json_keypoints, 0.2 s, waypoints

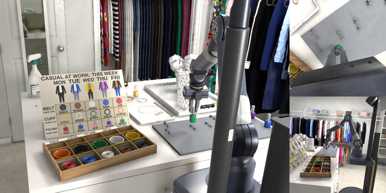R 514 -124 1041, 15 -6 -99, -25 -97 2, 16. Base. Camera -624 626 1592, 86 -37 -34, -39 -92 3
{"arm": {"points": [496.3, -117.4, 1159.1, 518.6, -106.9, 1040.3, 509.8, -141.4, 1040.9]}, "base": [0.0, 0.0, 0.000]}

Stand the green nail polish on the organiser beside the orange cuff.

{"arm": {"points": [499.7, -63.8, 1158.6, 519.9, -60.0, 1039.9, 515.2, -79.6, 1040.2]}, "base": [0.2, -0.6, 0.000]}
